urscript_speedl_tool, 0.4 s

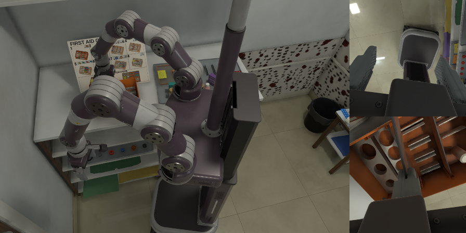R -337 1026 995, 2 100 0, 100 -2 -4, 2. L -327 955 474, 0 100 0, 12 0 99, 94. Base. Camera 1168, 2 80 61, 100 -2 0

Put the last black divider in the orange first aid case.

speedl(in_tool([-0.053, -0.103, 0.007, 0.00, -0.01, 0.04]), a=5) # right
rq_move(255) # right
speedl(in_tool([0.000, -0.001, 0.000, 0.00, 0.00, 0.00]), a=5) # left
rq_move(0) # left
set_base([0.000, 0.000, 0.000])
